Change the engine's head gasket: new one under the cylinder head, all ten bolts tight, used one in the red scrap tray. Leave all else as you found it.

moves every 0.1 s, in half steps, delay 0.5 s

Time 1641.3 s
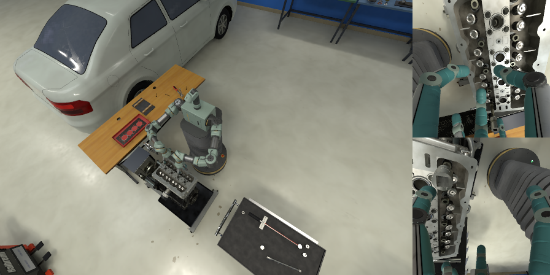C559 R377881422514599507575485564142t500417646i571541647m429541647e334838479 L405877389490599486475484404044t500531647i526485646m475485647e479813382

R519496472t500502501
R522492439
R521492433t500498499
R513488434t500494498
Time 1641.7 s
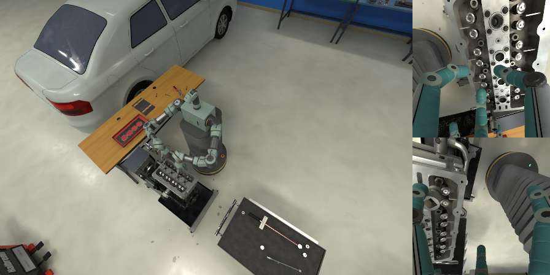C559 R372882435514599505575486565142t500414645i571541647m429541647e327840490 L405876389490598486475484405044t500531647i526485646m475485647e479812382

R497488436t500488495
R484494478t500487495
R481500528t500496498
R476502563t500501501e467514550
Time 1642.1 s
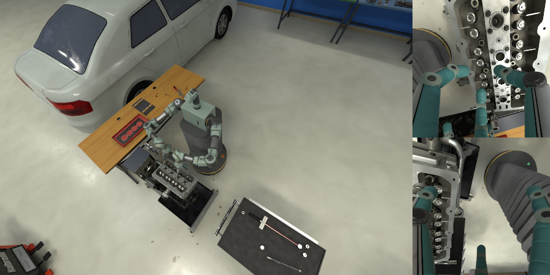C559 R376883432514599506575485564142t500427650i571541647m429541647e331840484 L405876389490598486475484404044t500531647i526485646m475485647e479812382

R477504571e467518554
R489506571t500504502
R507508568t500509504
R519502524t500509503
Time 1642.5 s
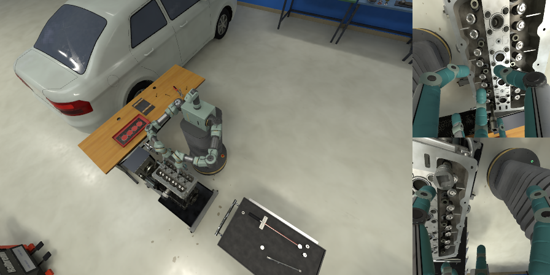C559 R377881423514599507575485565142t500417646i571541647m429541647e334838479 L405876389490599486475484404044t500531647i526485646m475485647e479812382

R519496472t500502501
R522492439t500499500
R521492433t500498499
R513488432t500493497
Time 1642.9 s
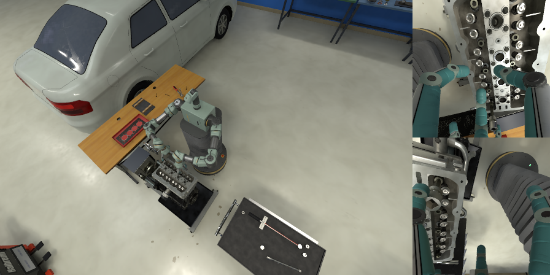C559 R373883435514599505575486565142t500415646i571541647m429541647e327841490 L405876389490598486475484404044t500531647i526485646m475485647e479812382

R497488434t500487495
R483494476t500485494
R481500528t500495498
R476502563t500501500e467514550
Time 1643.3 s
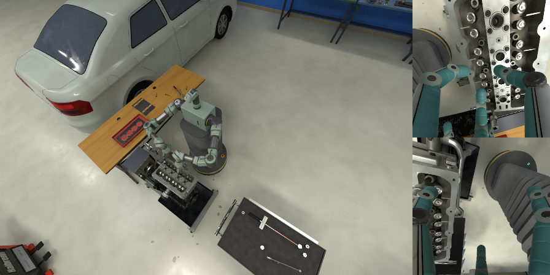C559 R375883433514599506575485564142t500424649i571541647m429541647e329840486 L405876389490598486475484404044t500531647i526485646m475485647e479812382

R475502573e467514552
R490506573t500506503e473520549
R507508568t500511505e478514540
R521504524t500510505
